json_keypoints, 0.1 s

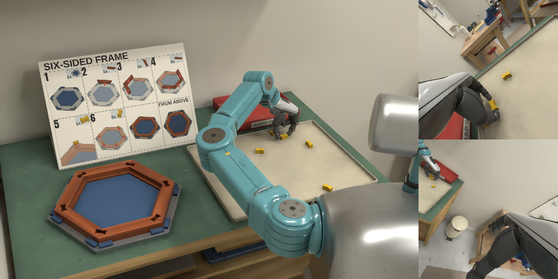R 371 -333 300, 0 0 -100, 100 0 0, 96, tips 15 -12 123, 21 106 124, 4 106 125. L 678 154 25, 0 0 -100, -50 87 0, 16, tips 15 -26 124, 16 -69 125, 6 -44 74. Base. Camera -648 448 891, 83 -4 -56, -3 -100 3
{"right": {"points": [370.9, -333.1, 419.8, 312.8, -333.1, 299.8, 428.8, -333.0, 299.8], "thumb": [15.0, -12.0, 123.1], "index": [21.2, 105.6, 124.3], "middle": [4.0, 106.3, 125.3]}, "left": {"points": [677.3, 153.6, 145.4, 668.8, 169.0, 25.4, 686.6, 138.2, 25.5], "thumb": [15.4, -25.7, 124.2], "index": [15.8, -69.0, 125.1], "middle": [5.9, -43.8, 74.3]}, "base": [0.0, 0.0, 0.000]}

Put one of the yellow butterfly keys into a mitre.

{"right": {"points": [370.8, -332.9, 419.8, 312.8, -333.0, 299.8, 428.8, -332.9, 299.8]}, "left": {"points": [677.3, 153.4, 143.7, 669.9, 166.8, 23.7, 685.5, 139.9, 23.7], "thumb": [14.4, -29.6, 124.2], "index": [14.8, -66.1, 125.1], "middle": [5.9, -43.8, 74.4]}, "base": [-0.2, 0.2, 0.000]}
